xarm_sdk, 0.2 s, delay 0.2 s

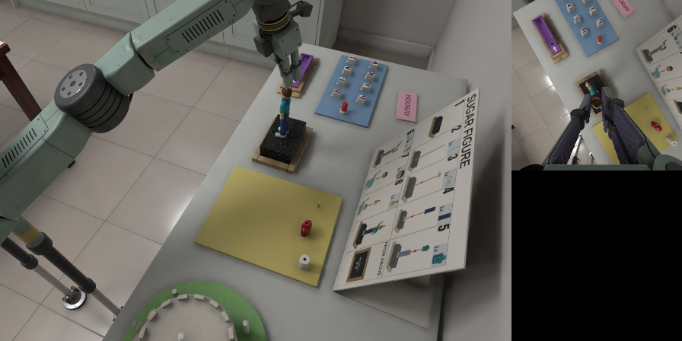R 621 608 244, 15 25 -96, 86 -51 0, 16. Base. Camera 820 -34 758, -25 56 -79, 92 38 -2
arm.set_servo_cartesian([620.9, 608.0, 244.3, -179.7, -17.0, 59.4])
arm.set_gripper_position(110)
base.move(0.0, 0.0, 0.0)

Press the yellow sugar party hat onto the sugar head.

arm.set_servo_cartesian([621.0, 608.0, 232.3, -179.7, -17.0, 59.4])
arm.set_gripper_position(2)
base.move(0.0, 0.1, 0.0)
